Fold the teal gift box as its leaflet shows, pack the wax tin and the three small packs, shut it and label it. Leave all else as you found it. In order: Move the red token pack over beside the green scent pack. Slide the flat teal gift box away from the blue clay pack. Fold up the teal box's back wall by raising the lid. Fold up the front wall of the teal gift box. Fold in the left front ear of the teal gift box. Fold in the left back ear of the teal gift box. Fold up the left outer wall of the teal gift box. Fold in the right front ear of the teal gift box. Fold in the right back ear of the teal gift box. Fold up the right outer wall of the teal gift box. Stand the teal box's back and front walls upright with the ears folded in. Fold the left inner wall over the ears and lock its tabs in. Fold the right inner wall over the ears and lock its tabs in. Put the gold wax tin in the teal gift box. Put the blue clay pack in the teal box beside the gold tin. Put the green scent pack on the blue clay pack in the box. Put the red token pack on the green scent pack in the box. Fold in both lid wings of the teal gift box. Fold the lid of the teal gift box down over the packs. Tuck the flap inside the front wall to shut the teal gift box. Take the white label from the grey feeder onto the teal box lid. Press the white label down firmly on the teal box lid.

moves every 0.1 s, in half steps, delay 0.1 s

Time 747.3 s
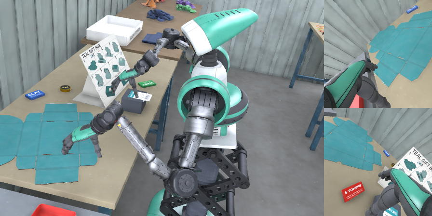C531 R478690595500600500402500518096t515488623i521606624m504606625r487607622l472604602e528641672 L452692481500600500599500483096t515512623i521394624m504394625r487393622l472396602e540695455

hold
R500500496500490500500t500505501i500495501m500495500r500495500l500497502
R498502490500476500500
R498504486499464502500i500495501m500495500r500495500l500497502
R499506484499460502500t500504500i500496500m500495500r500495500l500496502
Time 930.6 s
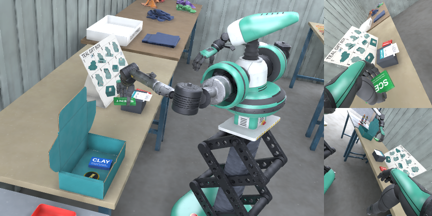C531 R584688692486599490418483445086t515496625i521597626m504597626r488598621l473598606e690647695 L482689577499600503517503401050t514489624i521425625m504424625r488424622l472410609e537633491

L493500386499514497500
L492500387500514500500
L489500388500514500500
L487502389498514499500
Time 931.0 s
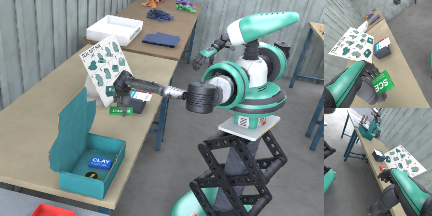C531 R584688692486599490418483445086t515496625i521597626m504597626r488598621l473598606e690647695 L480689551499600503507503400050t514489624i521425625m504424625r488424622l472410609e550628485

L482504389498514499500
L478504389498512499500
L472504391498512499500
L470506392498514499500
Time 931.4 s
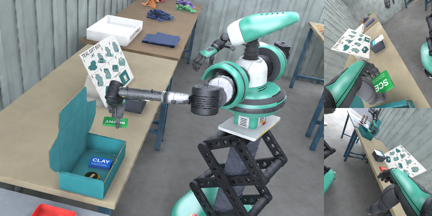C531 R584688692486599490418483445086t515496625i521597626m504597626r488598621l473598606e690647695 L477690531500600503499503400050t514489624i521425625m504424625r488424622l472410609e551628483

L470508392498514499500
L470512397498512499500
L471522408497512501500
L471544435
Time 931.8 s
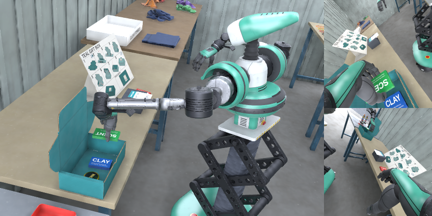C531 R584688692486599490418483445086t515496625i521597626m504597626r488598621l473598606e690647695 L471692510500600503490503401050t514489624i521425625m504424625r488424622l472410609e547632485

L474562461498504499500
L484548483
L494522495
L500502500
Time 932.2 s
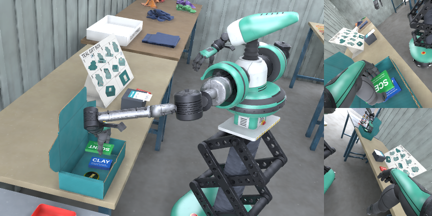C531 R584688692486599490418483445086t515496625i521597626m504597626r488598621l473598606e690647695 L466701502500600503487503401050t514489624i521425625m504424625r488424622l472410609e539638488

hold
hold
hold
L498500499
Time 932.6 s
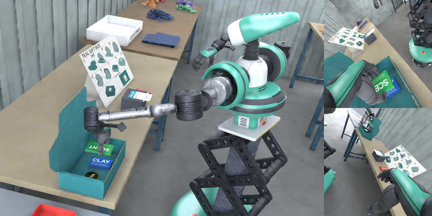C531 R584688692486599490418483445086t515496625i521597626m504597626r488598621l473598606e690647695 L467701502500600502487502401050t514489624i521425625m504424625r488424622l472410609e539638488

hold
hold
hold
L499528502
L496556503
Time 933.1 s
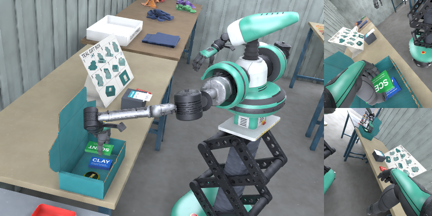C531 R584688692486599490418483445086t515496625i521597626m504597626r488598621l473598606e690647695 L466701502500600502487502401050t514489624i521425625m504424625r488424622l472410609e539638488

L496566505
L496556503499500502500
L499542502
L501528498
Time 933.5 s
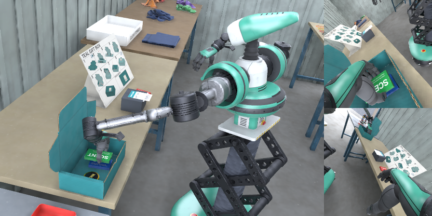C531 R584688692486599490418483445086t515496625i521597626m504597626r488598621l473598606e690647695 L466714503500600502487502401050t514489624i521425625m504424625r488424622l472410609e536641490

L503516499
L500506500
hold
hold
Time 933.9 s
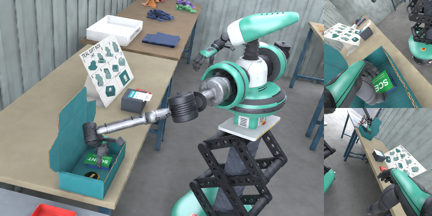C531 R584688692486599490418483445086t515496625i521597626m504597626r488598621l473598606e690647695 L466717503499600502487502401050t514489624i521425625m504424625r488424622l472410609e535642491

Lt499489500i500505500m501503500r500502500
Lt500496500i500502500m500501500r500501500
Lt500501500i500499500m500499500r500499500
Lt500501500l500499499
Lt500502500i500498500m500498500r500498500l500498499
Lt500502500i500498500m500497500r500497500l500496499
Lt500505500i500493500m500493500r500492500l499493497
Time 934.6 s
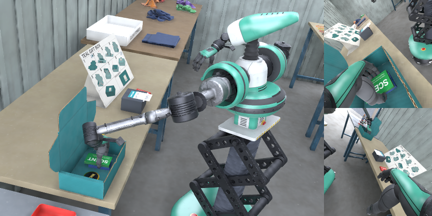C531 R584688692486599490418483445086t515496625i521597626m504597626r488598621l473598606e690647695 L466717503500600502487502401055t514492624i521423625m504422625r488422622l473411609e535642491

Lt500509500i500487500m500487500r500486500l500492497
Lt500513500i500483500m500483500r500483500l500489495
Lt500509500i500487500r500487500
Lt501503500
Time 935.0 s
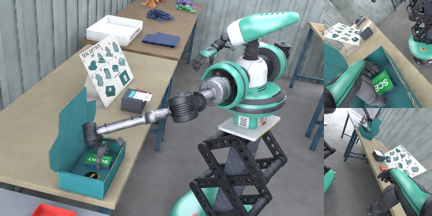C531 R584688692486599490418483445086t515496625i521597626m504597626r488598621l473598606e690647695 L466717503500600502487502401085t514505624i521405626m504405625r488404622l473398604e535642491

Ll499499500
Li500499500l499501501
Ll500502501
L500500500l500503502
Ll500503502
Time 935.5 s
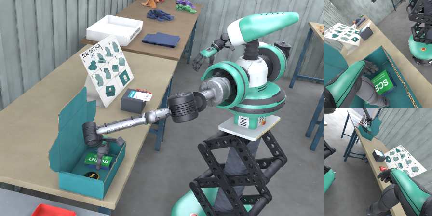C531 R584688692486599490418483445086t515496625i521597626m504597626r488598621l473598606e690647695 L466717503500600502487502401086t515504624i521402626m504403625r488402622l472400605e535642491

L500494500
L502472501498502499500
L502444501499502497500
L506418501
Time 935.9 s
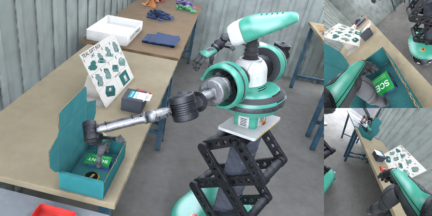C531 R584688692486599490418483445086t515496625i521597626m504597626r488598621l473598606e690647695 L466712503500600501486501401086t515504624i521402626m504403625r488402622l472403606e536640490

L513406502
L520414523
L525434550500502500500
L525460581500504500500
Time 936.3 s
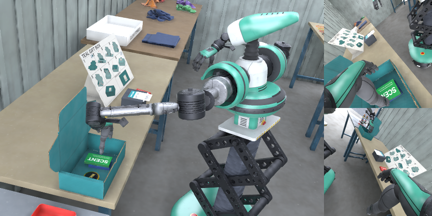C531 R584688692486599490418483445086t515496625i521597626m504597626r488598621l473598606e690647695 L469695508500600501486501401086t515504624i521402626m504403625r488402622l472403606e543635486

L528478600501504498500
L530488610503506499500
L531488610
L530488612502504501500
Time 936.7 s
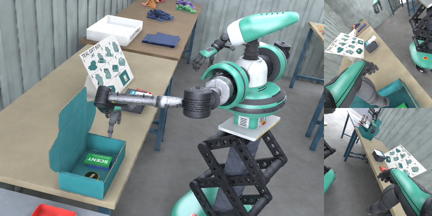C531 R584688692486599490418483445086t515496625i521597626m504597626r488598621l473598606e690647695 L474692526501600501483501402086t515504624i521402626m504403625r488402622l472403606e546633485

L530490612500504500500
L528492613500506500500
L526496612503506499500
L524498611503506499500
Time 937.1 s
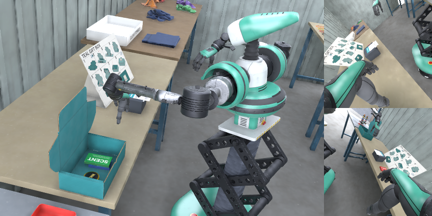C531 R584688692486599490418483445086t515496625i521597626m504597626r488598621l473598606e690647695 L481690552501600501479501402086t515504624i521402626m504403625r488402622l472403606e543633487

L522500612
L521500614500504500500
L522500612500506500500
L523500613502506501500
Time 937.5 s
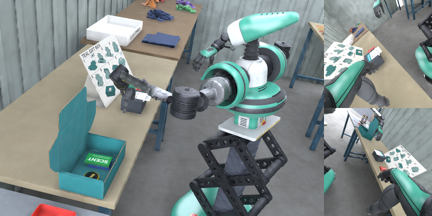C531 R584688692486599490418483445086t515496625i521597626m504597626r488598621l473598606e690647695 L485690575501600501476501403086t515504624i521402626m504403625r488402622l472403606e533639493

L522500612502504501500
L521500614502504501500
L521500614502504501500
L522502612502506501500
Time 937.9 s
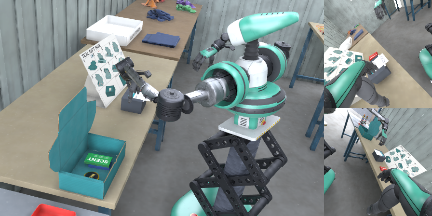C531 R584688692486599490418483445086t515496625i521597626m504597626r488598621l473598606e690647695 L489690598501600501473502404086t515504624i521402626m504403625r488402622l472403606e522649504

L522502612
L522500612502504501500
L523500613500506500500
L523502613e468524600
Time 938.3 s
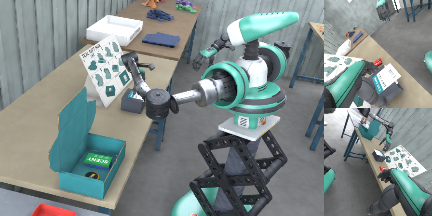C531 R584688692486599490418483445086t515496625i521597626m504597626r488598621l473598606e690647695 L493690618502600502470502405086t515504624i521402626m504403625r488402622l472403606e515656517

L522504612501504503500e474516601
L522508612501504503500e481514600
L522516611502506501500e489516601
L523524609502506501500
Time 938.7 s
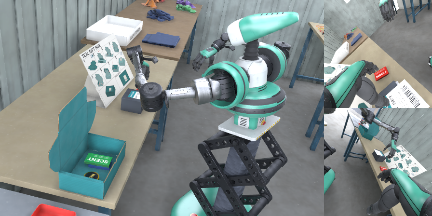C531 R584688692486599490418483445086t515496625i521597626m504597626r488598621l473598606e690647695 L497692642501600501466501406086t515504624i521402626m504403625r488402622l472403606e509661538

L521530603
L518542586502504501500
L514558564
L507576537
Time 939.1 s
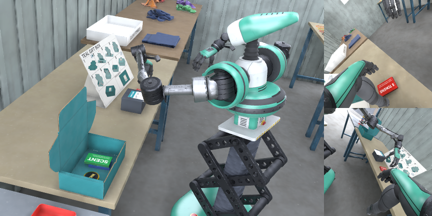C531 R584688692486599490418483445086t515496625i521597626m504597626r488598621l473598606e690647695 L502701663502600501463502407086t515504624i521402626m504403625r488402622l472403606e510665561

L503582512
L500558500
hold
hold
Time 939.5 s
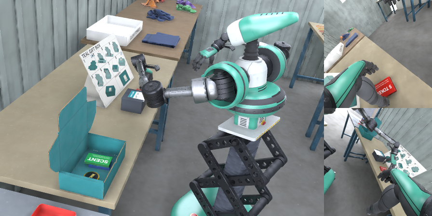C531 R584688692486599490418483445086t515496625i521597626m504597626r488598621l473598606e690647695 L502712665501600501463502407086t515504624i521402626m504403625r488402622l472403606e512670562

hold
hold
L495520493499502502500t500497500i500502500m500503500r500501500l500503501
L490538489t500495500i500504500m500505500r500504500l500505502e502508492
L492550489500502500500t500495500i500504500l500505502e503512495
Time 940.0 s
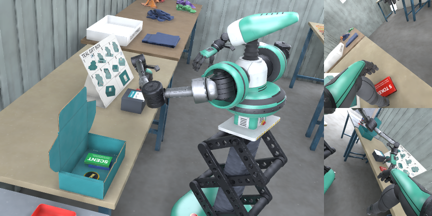C531 R584688692486599490418483445086t515496625i521597626m504597626r488598621l473598606e690647695 L502714664500600501462501407083t516502624i521404626m504404625r488403622l473406608e512671562

L497542496t499495500i500504500m500505500r500504500l500506501
L502528501t499495500i500504500m500505500r500504500l500504500
Lt500495500i500504500m500505500l500503500
Li500504500m500505500r500504500l499499499
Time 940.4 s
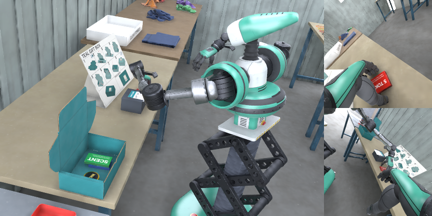C531 R584688692486599490418483445086t515496625i521597626m504597626r488598621l473598606e690647695 L501721663501600502462502408074t515498624i521409626m504410625r488408622l473416611e513672562

Lt500494500i500504500m500505500r500504500l499497498
Lt500494500i500504500m500505500r500504500
L500504500t500494500i500504500m500505500r500504500l499492498
Lt500494500i500504500m500505500r500504500
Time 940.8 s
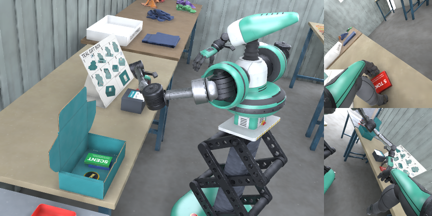C531 R584688692486599490418483445086t515496625i521597626m504597626r488598621l473598606e690648695 L501721663500600501462501408066t515496624i521414626m504415625r488413622l473417611e513672562

L501502498t500493500i500504500m500505500r500504500
Li500504500m500505500r500505500
Lt500493500i500505500m500505500r500505500
Li500505500m500505500r500505500
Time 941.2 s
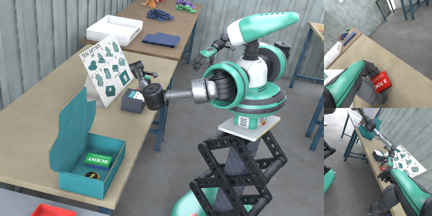C531 R584688692486599490418483445086t515496625i521597626m504597626r488598621l473598606e690648695 L501721663500600501462501408057t515492624i521419626m504421625r488418622l472410609e513672561

Lt500494500i500505500m500505500r500505500
Lt500494500i500505500m500505500r500505500
Li500506500m500505500r500505500
Lt500499500i500506500m500499500r500506500
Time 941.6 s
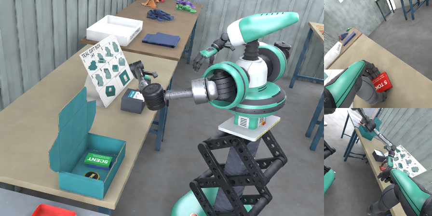C531 R584688692486599490418483445086t515496625i521597626m504597626r488598621l473598606e690648695 L501721663501600501462502408050t515489624i521423626m504426625r488423622l472410609e513672561

Li500506500m500499500r500506500
Lt500496500i500502499m500502499r500506500
Lt500489500i500504499m500504499r500502499
Lt501483499i500505499m500505499r500502499
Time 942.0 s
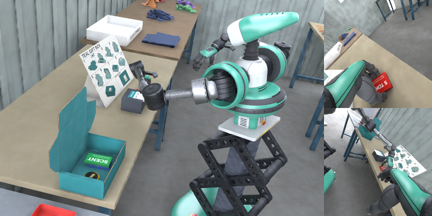C531 R585688692486599490418483445086t515496625i521597626m504597626r488598621l473598606e690648695 L501721663501600502462502408048t515490624i521428626m504426625r488429622l472410609e513672561

hold
Li500506499r500502499
Lt500485498m500504499
L502498501
L502480501r500501500
